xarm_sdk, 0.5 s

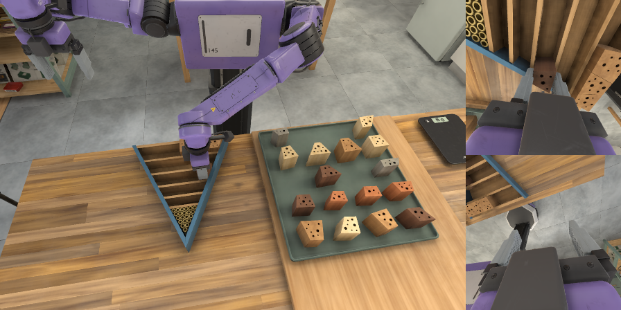R 388 -413 352, 0 0 -100, 0 -100 0, 94. L 519 -88 86, 0 -1 -100, -99 -15 0, 38. Base. Camera 940 9 787, -56 0 -83, 0 100 0
right.set_servo_cartesian([388.0, -413.5, 351.9, -179.9, -0.1, 0.1])
right.set_gripper_position(850)
left.set_servo_cartesian([519.3, -87.8, 86.4, 179.8, -0.5, -81.3])
left.set_gripper_position(344)
base.move(0.0, 0.0, 0.0)

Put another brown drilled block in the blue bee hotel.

right.set_servo_cartesian([387.8, -413.1, 352.2, -180.0, -0.1, 0.1])
left.set_servo_cartesian([518.8, -87.3, 78.2, 179.8, -0.4, -81.3])
left.set_gripper_position(4)
